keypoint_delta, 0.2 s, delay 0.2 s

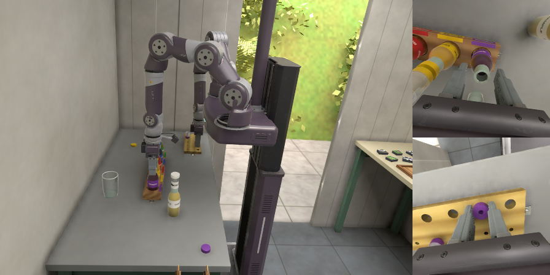R 6 715 1587, 1 100 -1, 6 -1 -100, 27. L -172 618 1088, 1 100 0, 6 0 -100, 49. Base. Camera 744, 3 39 92, 100 -8 0

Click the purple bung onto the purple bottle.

R498479498501501474497501528 L502481497 B500500500
